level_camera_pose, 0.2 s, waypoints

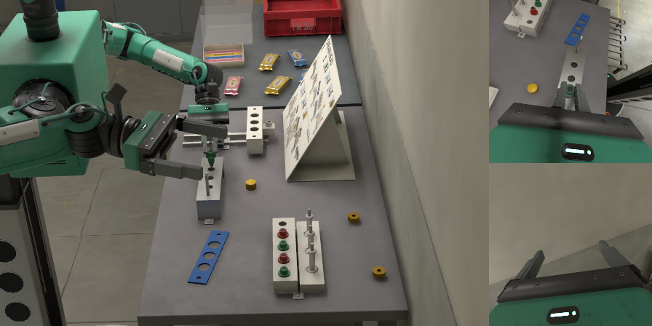R -90 628 1114, 95 7 -29, -30 6 -95, 110. L -147 1071 1911, 2 71 -70, -100 -1 -4, 16. Base. Camera 1195, -3 51 86, 100 5 0
R478657528595507471470506405110 L463768728502571430400499496016 B500500500

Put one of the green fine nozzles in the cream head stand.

L463769728502571430400499496000
